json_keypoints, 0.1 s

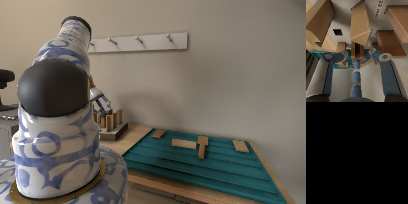R 532 266 122, 14 -49 -86, 94 -20 27, 25, tips 0 -22 146, 20 13 146, -13 7 143. Base. Camera -142 -261 314, 93 34 -15, 35 -94 3
{"arm": {"points": [515.4, 325.0, 225.2, 510.7, 270.6, 116.0, 552.9, 261.4, 128.0], "thumb": [0.0, -22.4, 146.3], "index": [20.2, 13.4, 146.4], "middle": [-12.8, 7.2, 143.3]}, "base": [0.0, 0.0, 0.000]}

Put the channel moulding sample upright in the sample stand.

{"arm": {"points": [515.3, 325.1, 225.0, 517.6, 269.2, 117.8, 546.0, 263.1, 125.8], "thumb": [0.0, -21.9, 145.8], "index": [19.7, 11.4, 145.9], "middle": [-12.7, 7.0, 143.3]}}
